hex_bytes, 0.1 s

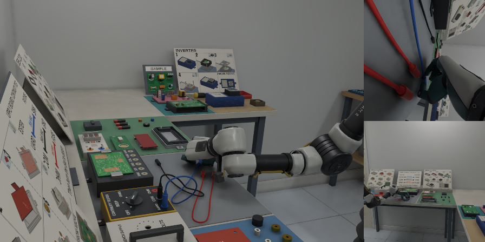R 85 474 1091, 17 67 72, -97 -2 24, 9, tips 17 30 106, 18 64 108, 6 43 74, -10 40 66, -21 39 59. Base. Camera 1328, 2 29 96, 100 -6 0

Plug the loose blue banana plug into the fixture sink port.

800800800800800800F7A8028197FE8077E2800800800800800800800800800800800800800
